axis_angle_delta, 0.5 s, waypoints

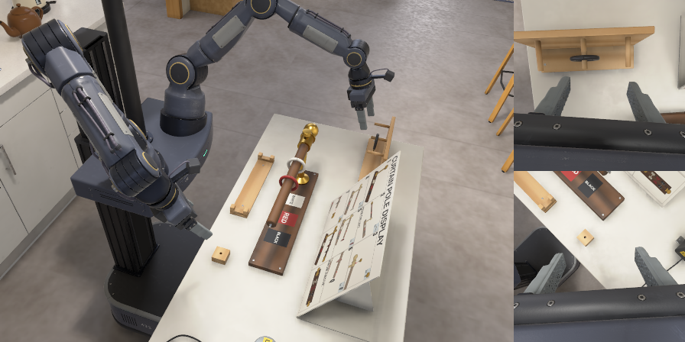R 358 -364 262, 32 38 -86, 77 -64 0, 90. L 659 267 188, 34 -5 -94, -13 -99 0, 73. Base. Camera 682 -939 1022, -22 69 -68, 94 33 3

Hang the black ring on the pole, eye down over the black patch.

right position: 0.0 0.0 0.0; rotation: 0.97 0.01 0.26 0.1
left position: 2.8 2.4 -4.1; rotation: 0.00 0.01 1.00 7.0
base: 0.0 0.0 0.0
